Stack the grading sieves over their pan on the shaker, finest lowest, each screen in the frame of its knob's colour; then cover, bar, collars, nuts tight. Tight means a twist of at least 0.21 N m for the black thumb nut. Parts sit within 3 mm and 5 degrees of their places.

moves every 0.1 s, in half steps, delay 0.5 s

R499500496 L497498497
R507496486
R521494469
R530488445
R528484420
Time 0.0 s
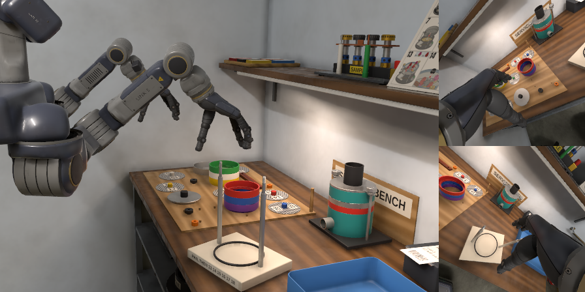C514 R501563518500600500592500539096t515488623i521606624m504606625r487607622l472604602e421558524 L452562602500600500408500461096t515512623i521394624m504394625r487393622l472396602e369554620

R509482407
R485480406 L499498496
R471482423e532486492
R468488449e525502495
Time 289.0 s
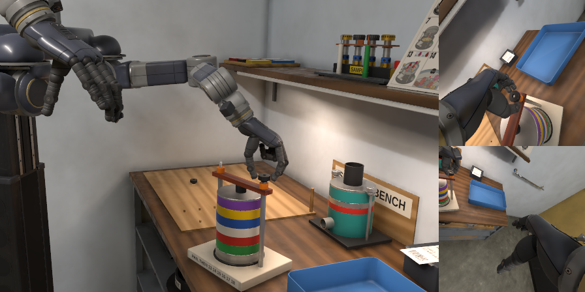C514 R445528425500600500598500480096t515488623i521606624m504606625r487607622l472604602e358524425 L527578506500600500400500501031t515476624i524430625m507430625r490459564l479461558e486523584

L495500504500470500500
hold
hold
hold
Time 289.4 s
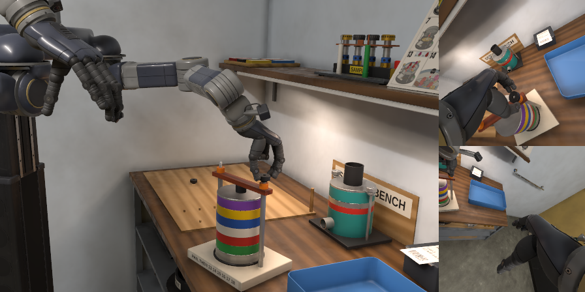C514 R445528425500600500598500480096t515488623i521606624m504606625r487607622l472604602e358524425 L527578505500600500422500437031t515476624i524430625m507430625r490460566l478461559e480524563

hold
L497500503500504500500t500495500i500505500m500506500
L497500503500508500500t500498500i500501500m500501500
L498498504500514500500t501487497i499505499m500505498r500500498l501500499
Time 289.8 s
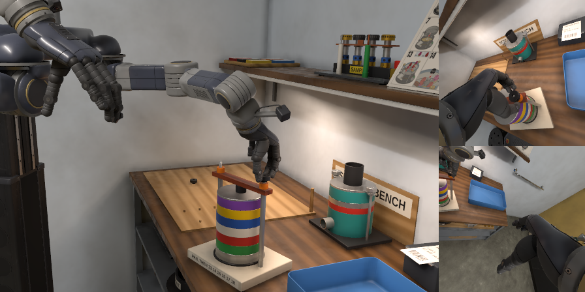C514 R445528425500600500598500480096t515488623i521606624m504606625r487607622l472604602e358524425 L527578505500600500441500419031t515476624i524430625m507430625r490460566l478461559e474526553

L498498504500522500500t502476492i499510497m499510496r500500497l501500497
L498498504500546500500t503468487i498515495m499515494r500500497e529486554
L499496506500570500500r500500497l501500497
L499496506498586501500t502470488i498515495m500515494r500500497
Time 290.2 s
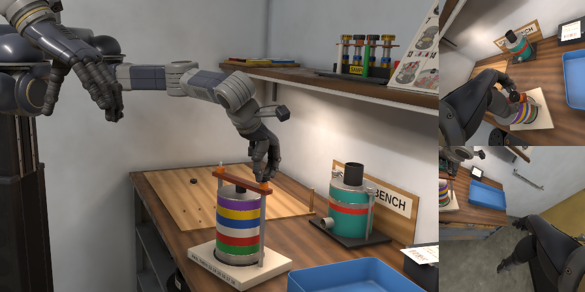C514 R445528425500600500598500480096t515488623i521606624m504606625r487607622l472604602e358524425 L527578505500600500440500420029t515475624i524431625m507432625r490460566l478461559e474526553

L499496506498596501500r500500497l501499498e533488603
L499498506497604500500r500500497l500500498
L501498504499608498500i498514496l500500498
L500498503500604500500r500499497l500500498e508512592
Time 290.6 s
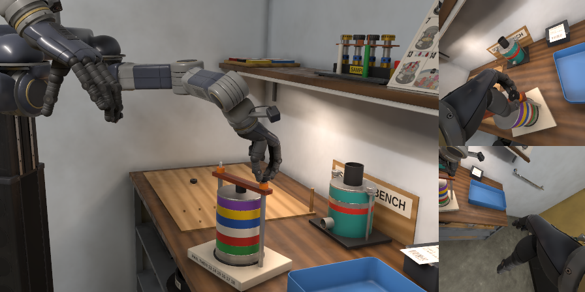C514 R445528425500600500598500480096t515488623i521606624m504606625r487607622l472604602e358524425 L527578505500600501425500434021t516470623i523435624m506434624r490460563l479461557e479525561

L500498503500594500500
L500498503497588500500e501520551
L500498503497584500500r499499499l500499499
L500498503497582500500
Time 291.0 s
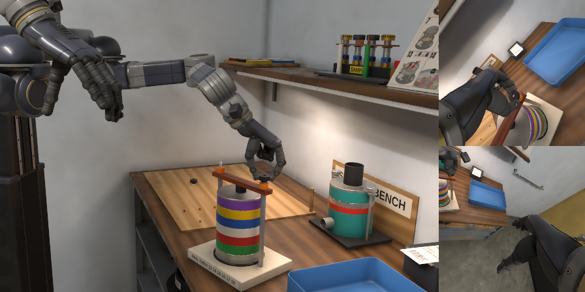C514 R445528425500600500598500480096t515488623i521606624m504606625r487607622l472604602e358524425 L527578505500600500400500499020t516471623i523435624m507435624r491460560l479460554e486523583

L500498503498580501500
L501498502500580500500r500498499l500499499e500536472
L501498502499582498500
L500498503499578498500
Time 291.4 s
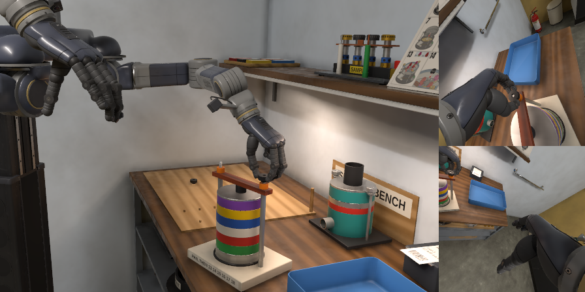C514 R445528425500600500598500480096t515488623i521606624m504606625r487607622l472604602e358524425 L527578506500600501431499572020t516470623i523435625m507435624r491459557l479460552e487528601

L500498503500570500500
L501498502500566500500
L498498501500556500500
L498498501500532497500
